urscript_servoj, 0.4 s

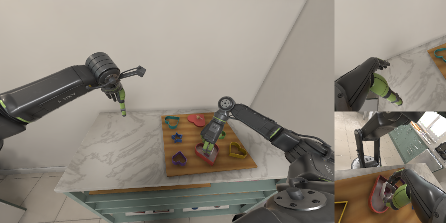R joints 29 66 -28 95 105 -101 -93, 352 -361 70, -2 -3 -100, -42 91 -2, 43, tips 15 18 124, 24 75 125, 6 76 125, -10 43 56, -22 42 51. L joints 97 13 -80 83 -119 89 -112, 569 -10 272, 0 0 -100, -100 0 0, 96, tips 15 12 123, 21 -106 124, 4 -106 125, -13 -107 122, -28 -104 102. Torso joints 464. Base. Camera 103 -34 584, 72 -29 -63, -37 -93 0
servoj([0.5108, 1.1459, -0.4878, 1.6563, 1.8355, -1.7561, -1.6269]) # right
rq_move(142) # right
set_thumb([0.015, 0.018, 0.124]) # right
set_index([0.024, 0.075, 0.125]) # right
set_middle([0.006, 0.076, 0.125]) # right
set_ring([-0.010, 0.043, 0.056]) # right
set_little([-0.022, 0.042, 0.051]) # right
servoj([1.6986, 0.2247, -1.3993, 1.4455, -2.0766, 1.5499, -1.9596]) # left
rq_move(0) # left
set_thumb([0.015, 0.012, 0.123]) # left
set_index([0.021, -0.106, 0.124]) # left
set_middle([0.004, -0.106, 0.125]) # left
set_ring([-0.013, -0.107, 0.122]) # left
set_little([-0.028, -0.104, 0.102]) # left
set_torso([0.464])
set_base([0.000, 0.000, 0.0000])

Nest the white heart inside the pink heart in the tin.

servoj([0.4927, 1.1400, -0.4927, 1.6496, 1.8217, -1.7386, -1.6430]) # right
rq_move(181) # right
set_thumb([0.016, 0.030, 0.122]) # right
set_index([0.023, 0.069, 0.124]) # right
set_middle([0.006, 0.069, 0.124]) # right
set_ring([-0.011, 0.042, 0.056]) # right
set_little([-0.021, 0.042, 0.051]) # right
set_base([0.000, 0.000, 0.0002])
